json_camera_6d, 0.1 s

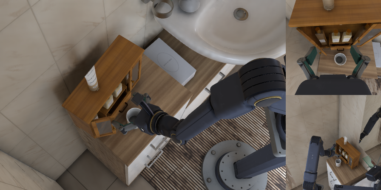R -54 43 982, -68 -22 70, 57 -76 31, 96. Camera 1123, 4 -36 -93
{"arm": {"position": [-0.054, 0.043, 0.982], "rotation": [-0.465, -0.612, -0.640, 0.568, -0.760, 0.315], "gripper": 0.096}}

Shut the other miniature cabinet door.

{"arm": {"position": [-0.064, 0.024, 0.989], "rotation": [-0.468, -0.608, -0.642, 0.561, -0.765, 0.316], "gripper": 0.096}}
